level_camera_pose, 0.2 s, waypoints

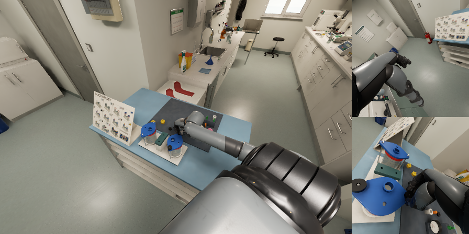R 23 658 514, 0 100 -1, -62 0 78, 18, tips 14 30 123, 25 64 124, 6 64 124, -13 40 64. L -577 224 -126, 0 100 0, 62 0 -79, 96, tips 17 13 122, 29 -106 123, 6 -107 125, -18 -107 121. Base. Head -38 45. Camera 825, 0 71 71, 100 0 0
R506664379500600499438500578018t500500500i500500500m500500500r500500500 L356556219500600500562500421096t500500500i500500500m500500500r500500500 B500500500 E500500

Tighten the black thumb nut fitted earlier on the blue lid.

R506665379500600499460501592003t506525491i499486496m500487494r500500498
